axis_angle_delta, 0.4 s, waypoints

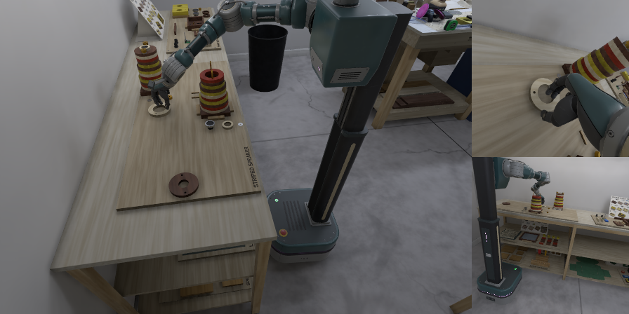R 691 -186 926, 1 -1 -100, 75 -66 1, 35, tips 15 22 124, 24 72 125, 6 72 125, -10 40 66, -22 39 60. Base. Camera 416 816 1584, -3 -70 -71, -100 6 -1

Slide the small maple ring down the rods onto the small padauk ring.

position: 0.0 0.0 -3.0; gripper: 2.4; thumb: 0.0 0.8 0.0; index: 0.0 -0.8 0.0; middle: 0.0 -0.8 0.0; ring: 0.0 0.0 0.0; little: 0.0 0.0 0.0
base: 0.0 0.0 0.0
